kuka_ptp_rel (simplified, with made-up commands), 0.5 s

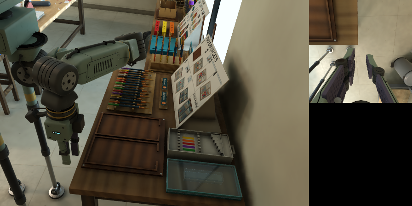R joints -8 106 69 117 -114 -100 -114, 454 -320 979, -1 0 -100, 0 -100 0, 22. Torso joints 618. Base. Camera 661 -756 1517, 1 79 -61, 99 6 10

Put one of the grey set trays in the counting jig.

PTP_REL {A1 -11.73, A2 -2.09, A3 5.07, A4 -4.51, A5 4.88, A6 1.60, A7 17.96}
GRIP(11.2)
